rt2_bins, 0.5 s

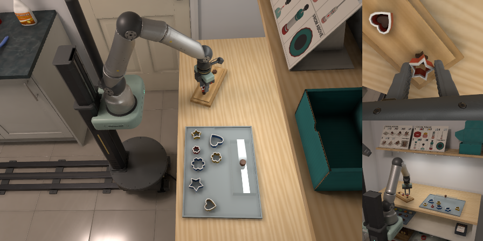R 473 42 961, 0 0 -100, 51 -86 0, 32. Camera 445 -937 2087, -6 57 -82, 100 1 -7

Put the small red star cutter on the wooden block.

0 128 128 113 128 128 128 255
